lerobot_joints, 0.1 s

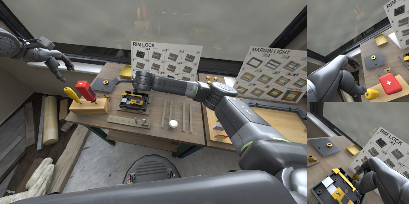R joints 71 16 -77 101 27 -81 80, 525 54 109, 13 18 -97, 99 4 14, 8, tips 15 30 124, 16 61 125, 7 45 62, -10 43 56, -22 42 51. L joints 78 66 -55 105 68 -82 34, 519 350 244, 0 0 -100, -100 0 0, 66, tips 15 -6 124, 24 -87 126, 6 -87 125, -10 -40 66, -22 -39 59. Torso joints 258. Base. Head -6 51. Camera 102 -6 557, 57 -6 -82, -10 -100 1
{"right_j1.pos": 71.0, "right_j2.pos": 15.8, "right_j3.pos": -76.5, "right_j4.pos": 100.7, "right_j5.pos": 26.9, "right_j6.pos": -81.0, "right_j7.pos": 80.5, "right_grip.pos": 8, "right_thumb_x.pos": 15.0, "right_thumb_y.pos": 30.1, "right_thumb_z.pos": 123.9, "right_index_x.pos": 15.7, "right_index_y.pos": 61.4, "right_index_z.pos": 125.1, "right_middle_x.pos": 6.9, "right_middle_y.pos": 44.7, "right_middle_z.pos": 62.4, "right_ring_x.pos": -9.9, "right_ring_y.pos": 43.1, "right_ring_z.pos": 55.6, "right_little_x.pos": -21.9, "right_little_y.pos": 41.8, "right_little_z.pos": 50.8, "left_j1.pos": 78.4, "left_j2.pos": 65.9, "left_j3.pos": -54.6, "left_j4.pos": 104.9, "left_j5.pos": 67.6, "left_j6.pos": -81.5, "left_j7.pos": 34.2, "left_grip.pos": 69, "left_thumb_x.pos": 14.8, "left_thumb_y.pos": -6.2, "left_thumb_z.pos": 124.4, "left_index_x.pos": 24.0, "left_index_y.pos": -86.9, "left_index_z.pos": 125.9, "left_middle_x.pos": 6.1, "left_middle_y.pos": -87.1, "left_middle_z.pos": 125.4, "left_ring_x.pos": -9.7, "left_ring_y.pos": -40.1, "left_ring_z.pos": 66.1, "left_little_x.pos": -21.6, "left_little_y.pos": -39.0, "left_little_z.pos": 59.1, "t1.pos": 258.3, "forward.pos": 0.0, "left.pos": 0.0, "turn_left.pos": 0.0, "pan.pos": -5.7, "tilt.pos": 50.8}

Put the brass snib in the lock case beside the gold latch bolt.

{"right_j1.pos": 70.3, "right_j2.pos": 6.2, "right_j3.pos": -78.5, "right_j4.pos": 89.7, "right_j5.pos": 19.4, "right_j6.pos": -87.4, "right_j7.pos": 91.2, "right_grip.pos": 0, "right_thumb_x.pos": 17.2, "right_thumb_y.pos": 52.7, "right_thumb_z.pos": 115.5, "right_index_x.pos": 19.2, "right_index_y.pos": 38.7, "right_index_z.pos": 115.7, "right_middle_x.pos": 6.8, "right_middle_y.pos": 44.2, "right_middle_z.pos": 62.7, "right_ring_x.pos": -10.1, "right_ring_y.pos": 43.3, "right_ring_z.pos": 55.4, "right_little_x.pos": -21.5, "right_little_y.pos": 41.8, "right_little_z.pos": 50.8, "left_j1.pos": 78.2, "left_j2.pos": 65.9, "left_j3.pos": -54.7, "left_j4.pos": 105.0, "left_j5.pos": 67.4, "left_j6.pos": -81.3, "left_j7.pos": 34.3, "left_grip.pos": 69, "left_thumb_x.pos": 14.9, "left_thumb_y.pos": -6.5, "left_thumb_z.pos": 124.6, "left_index_x.pos": 23.6, "left_index_y.pos": -87.0, "left_index_z.pos": 126.0, "left_middle_x.pos": 6.0, "left_middle_y.pos": -86.5, "left_middle_z.pos": 125.4, "left_ring_x.pos": -9.9, "left_ring_y.pos": -40.4, "left_ring_z.pos": 65.2, "left_little_x.pos": -21.4, "left_little_y.pos": -39.0, "left_little_z.pos": 59.1, "t1.pos": 259.7, "forward.pos": 0.1, "left.pos": 0.1, "turn_left.pos": 0.0, "pan.pos": -5.6, "tilt.pos": 50.8}
